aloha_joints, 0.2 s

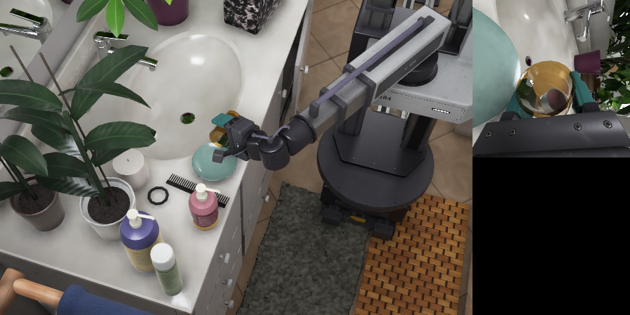R joints 29 74 74 -70 -85 5, 458 -427 70, -38 -86 -34, -25 -26 93, 53. Torso joints 442. Base. Camera 1242 -103 1257, -51 -19 -84, -31 95 -2
[0.513, 0.074, 0.074, -1.221, -1.479, 0.089, 0.57, 0.442, 0.000, 0.000, 0.000]

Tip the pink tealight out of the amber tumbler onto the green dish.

[0.519, 0.070, 0.070, -1.179, -1.436, 0.186, 0.51, 0.445, 0.000, 0.000, 0.000]
